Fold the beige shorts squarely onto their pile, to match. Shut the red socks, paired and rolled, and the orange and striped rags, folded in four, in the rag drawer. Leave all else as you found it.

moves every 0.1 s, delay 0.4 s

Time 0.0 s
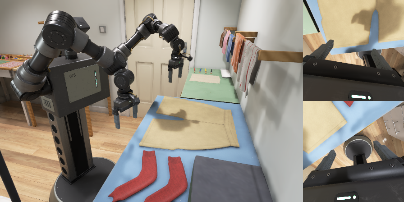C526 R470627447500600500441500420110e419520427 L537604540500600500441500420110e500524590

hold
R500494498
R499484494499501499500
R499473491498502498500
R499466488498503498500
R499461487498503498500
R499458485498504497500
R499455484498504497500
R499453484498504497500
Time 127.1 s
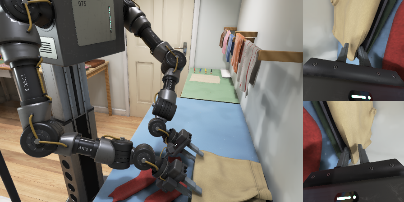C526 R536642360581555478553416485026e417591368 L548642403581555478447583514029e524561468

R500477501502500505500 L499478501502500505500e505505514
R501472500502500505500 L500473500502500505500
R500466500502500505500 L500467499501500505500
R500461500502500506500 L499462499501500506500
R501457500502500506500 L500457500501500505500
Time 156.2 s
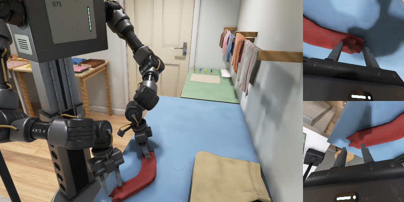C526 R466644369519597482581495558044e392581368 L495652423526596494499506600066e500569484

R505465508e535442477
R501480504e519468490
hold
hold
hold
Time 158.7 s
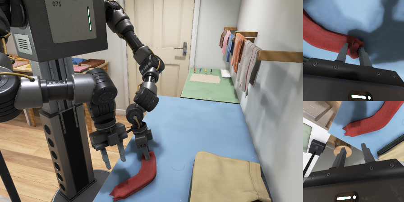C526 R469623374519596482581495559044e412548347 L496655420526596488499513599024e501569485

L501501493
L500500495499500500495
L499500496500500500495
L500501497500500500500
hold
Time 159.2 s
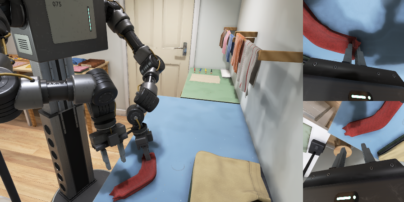C526 R469624373519597482581495559044e412548347 L496655416526595486499515599009e500568483

hold
L500500500
hold
hold
hold
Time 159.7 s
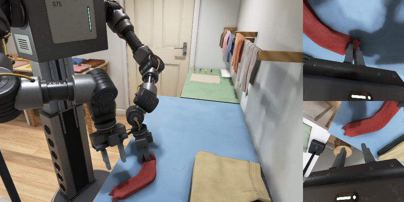C526 R469624373519597482581495559044e412548347 L496655414526595485499516599006e500568482

L500490498499501500500
L500480496
L500472494498502500500
L500471493498502500500e508490497
L501469492497502499500e509488495
L501468491497502499500e508489495
L501467490495504498500
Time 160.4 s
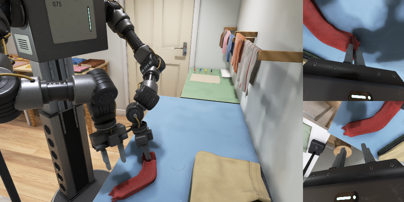C526 R469624373519597482581495559044e412548347 L496650413526595484500517599006e501567483

L501465488493506498500
L502462486492507497500
L504460485492508496500
L504459484492508496500
L505458483491508496500
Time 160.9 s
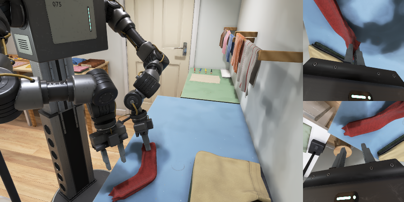C526 R469624373519597482581495559044e412548347 L496632408527593474507525597006e506562482

L506457484491508497500
L507457485491508497500
L508457487491508497500
L510458490491509496500
L512458491491509497500
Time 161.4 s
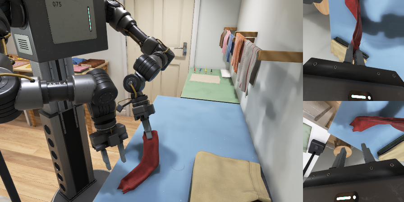C526 R469624373519597482581495559044e412548347 L499612401528586457521538590006e513554483

L513460493491509499500
L515461494490510500500
L519461495490510500500
L522461496490510500500
L523461497490510500500
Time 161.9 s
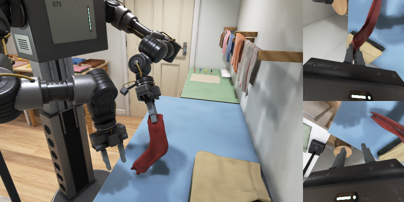C526 R469624373519597482581495559044e412548347 L503593396525578443534548581006e519547486

L526461497490510500500
L528460498490510500500
L530461500490510500500
L529464501491509499500
L519476501494506499500
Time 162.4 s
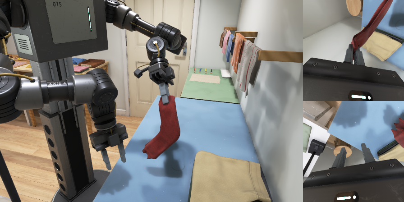C526 R469624373519597482581495559044e412548347 L515572393513566427548561564006e529539501

L508490500497502500500
hold
hold
hold
hold
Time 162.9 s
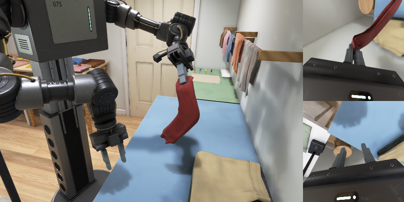C526 R470624374519597482581495559044e412548347 L525558394505557418555567550006e533535509

hold
hold
hold
hold
hold
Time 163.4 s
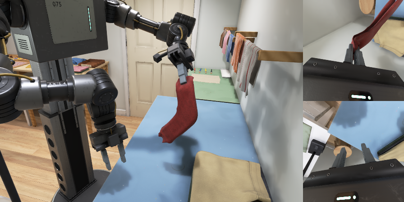C526 R469624373519597482581495559044e412548347 L525558393505557418555567550006e533535509

hold
hold
hold
hold
hold
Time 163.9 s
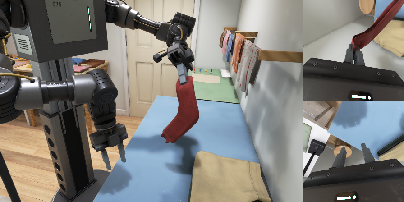C526 R469624373519597482581495559044e412548347 L525558393505557418555567550006e533535509

hold
hold
hold
hold
hold
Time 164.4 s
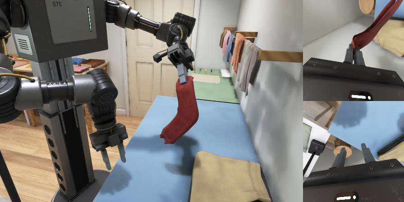C526 R469624373519597482581495559044e412548347 L525558393505557418555567550006e533535509

hold
hold
hold
hold
hold
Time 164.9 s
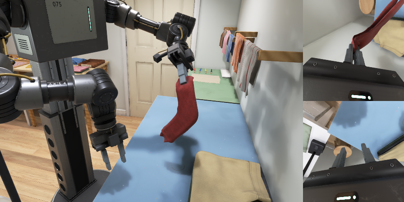C526 R469624373519597482581495559044e412548347 L525558393505557418555567550006e533535509

hold
hold
hold
hold
hold
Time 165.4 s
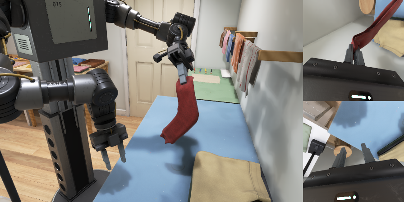C526 R469624373519597482581495559044e412548347 L525558393505557418555567550006e533535509

hold
hold
hold
hold
hold
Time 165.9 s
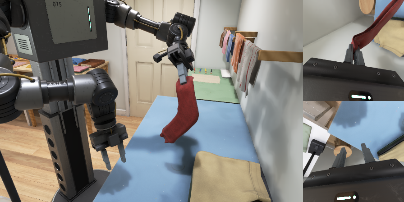C526 R469624373519597482581495559044e412548347 L525558393505557418555567550006e533535509

hold
hold
hold
hold
hold
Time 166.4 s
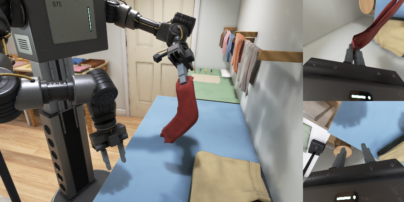C526 R469624373519597482581495559044e412548347 L525558393505557418555567550006e533535509

hold
hold
hold
hold
hold
B496500505
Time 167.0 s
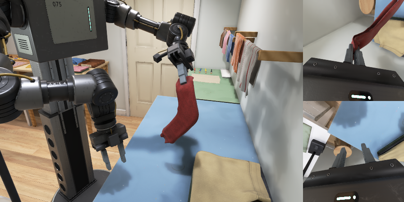C526 R469624373519597482581495559044e412548347 L525558393505557418555567550006e533535509

B484500518
B469499533
R498497505499500500500 L497496507 B456498546
B447498556
R495496506 B443497560
L495497502 B441497563
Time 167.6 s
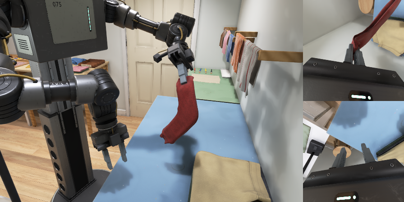C526 R471625378519597484578495562044e414548352 L527559400508558419552567553006e526535521

L499500498 B446498558
B456498548
B470499534
R503502498 L504503497 B484500517
R501501498 L502502496
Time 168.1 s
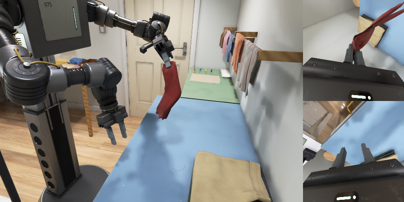C526 R465623414523596487563495578044e417548375 L514557448526557422540567562006e488535564

hold
hold
hold
hold
hold
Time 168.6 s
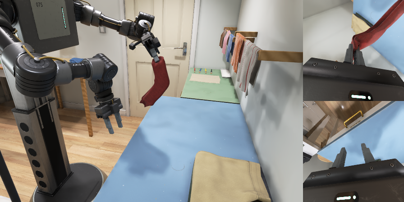C526 R461623425524596489557496582044e416548381 L507558463532557424535567565006e476535574

R500500500
hold
hold
hold
hold
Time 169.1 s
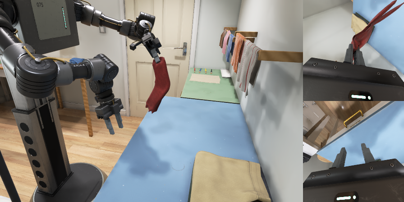C526 R462623425524597489556495583044e417548381 L507558463532557424535567565006e476535574

hold
hold
hold
hold
hold
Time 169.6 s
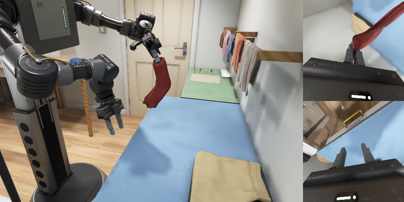C526 R462624425524597489556495583044e417548381 L508558463532557424535567565006e476535574

hold
hold
hold
hold
hold
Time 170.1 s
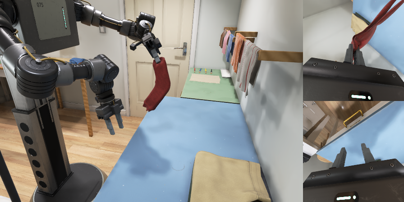C526 R462624425524597489556495583044e417548381 L508558463532557424535567565006e476535574

hold
hold
hold
hold
hold
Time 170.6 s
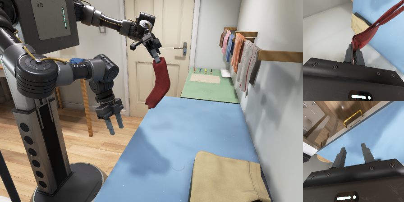C526 R462624425524597489556495583044e417548381 L508558463532557424535567565006e476535574

hold
hold
hold
hold
hold
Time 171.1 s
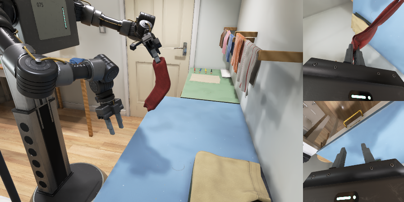C526 R462624425524597489556495583044e417548381 L508558463532557424535567565006e476535574

hold
hold
hold
hold
hold
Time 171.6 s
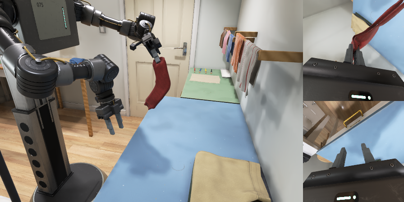C526 R462624425524597489556495583044e417548381 L508558463532557424535567565006e476535574

hold
hold
hold
hold
hold
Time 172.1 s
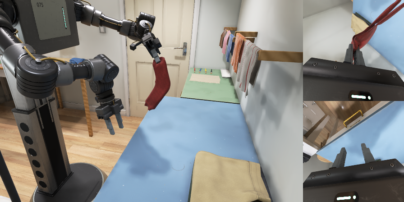C526 R462624425524597489556495583044e417548381 L508558463532557424535567565006e476535574

hold
hold
hold
hold
hold
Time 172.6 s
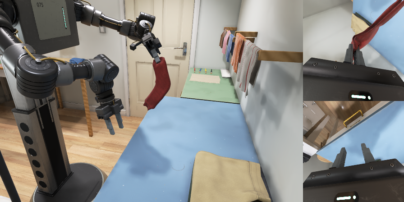C526 R462624425524597489556495583044e417548381 L508558463532557424535567565006e476535574

hold
hold
hold
hold
R500500501
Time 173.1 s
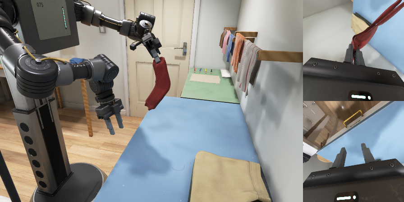C526 R462624425524597489556495583044e417548381 L508558463532557424535567565006e476535574

R501501505501499499500
R502502512503497499500
R504503522505495498500
R506503532507493496500
R508503541510491494500
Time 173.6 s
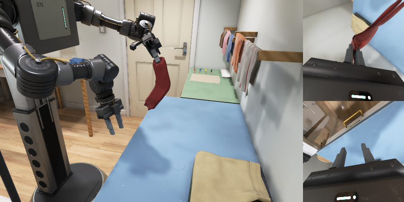C526 R462624425524597489556495583044e417548381 L508558463532557424535567565006e476535574

R509501548511489492500
R511499554513488490500
R513494559513488488500e491521510
R514488562514488486500e488524511
R516481563514488484500e486526513
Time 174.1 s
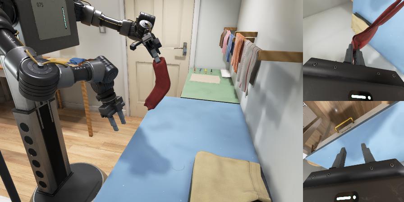C526 R464625437529596501548485587044e416551383 L508558463532557424535567565006e476535574

R518475558514490481500e484526512
R519470553513493480500e483527514
R520465545511496479500e481527515
R521461535509499478500e479527516
R521459524508502478500e477527517
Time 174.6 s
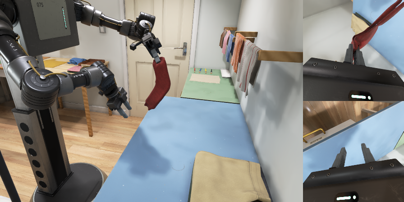C526 R472620469546583531521456587044e411564390 L508558463532557424535567565006e476535574

R521461511506506479500e476527517
R519463499503509481500e475526519
R516469486501512483500e474525519
R513475476499514486500e474523520
R508483468497516490500e474522520
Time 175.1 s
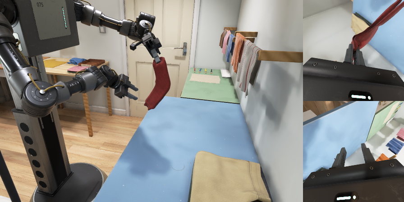C526 R481604486567559544500440580044e404574397 L508558463532557424535567565006e476535574

R504490462496517494500e474520521
R498498459495517497500e475518520
R493505458495516500500e476515519
R489510459495515502500e477513518
R486514462495514504500e479511517
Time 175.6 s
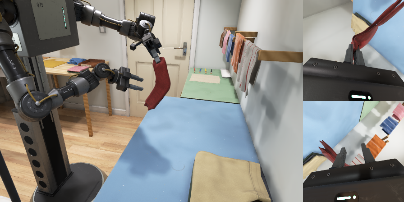C526 R488590480587539530500439580044e392585406 L508558463532557424535567565006e476535574

R484516466495512505500e482510516
R483516470496510505500e484508514
R484515475496509505500e486507513
R485514480497507505500e489505511
R488511486498505505500
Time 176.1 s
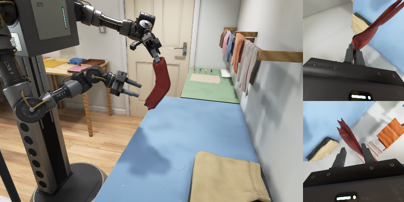C526 R484593458591542502523447582044e379593415 L508558463532557424535567565006e476535574

R492508490499504503500
R496503495
hold
hold
hold
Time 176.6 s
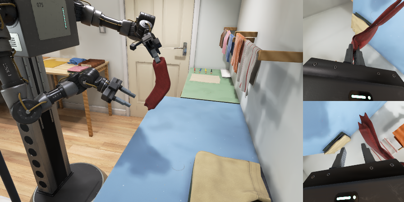C526 R477600449587549490536453581044e374595418 L508558463532557424535567565006e476535574

R500500500500500501509 L498500497500498500500
R500500500500500501517 L496500493500497500500
L495500490500495500500
R500500499500500500512 L494500488500495500500
L493501487500494500500
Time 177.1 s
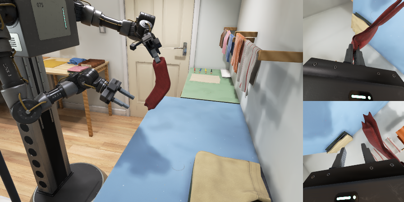C526 R476600448586550488538454580044e373596419 L508558463532557424535567566006e476535574

R500500500500500500509 L493501486500493500500
L493501486500493500500
R500500500500500500509 L492500486500493500500
L492500486500493500500
L492500486500493500500
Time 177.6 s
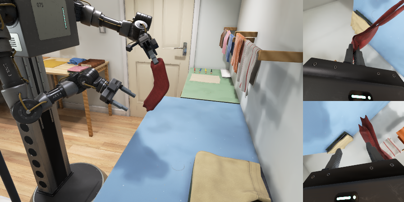C526 R476601447586550488538454580079e373596420 L505558457539557428528567569006e476536567

L493501487500493500500
L494501488500494500500
L495500489500495500500
L495500491500496500500
L497500495500497500500
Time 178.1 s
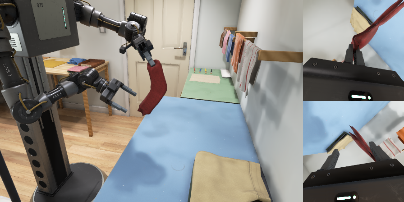C526 R476601447586550488538454580088e373596420 L501559450548557433520567571006e476537557

hold
hold
hold
hold
hold
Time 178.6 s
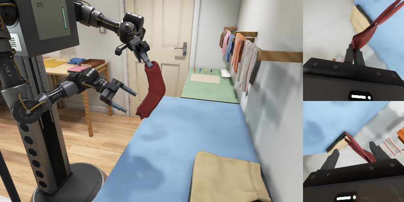C526 R476601447586550488538454580088e373596420 L499559446551557436516567572006e476537551

hold
hold
hold
hold
hold
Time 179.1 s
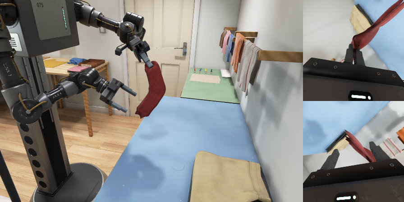C526 R476601447586550488538454580088e373596419 L499559446551557436516567572006e476537551

hold
hold
hold
hold
hold
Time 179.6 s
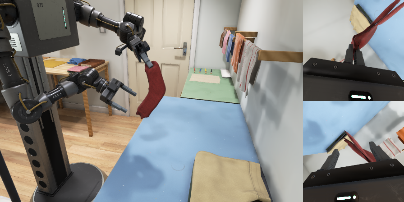C526 R476601447586550488538454580088e373596419 L499559446551557436516567572006e476537551

hold
hold
hold
hold
hold
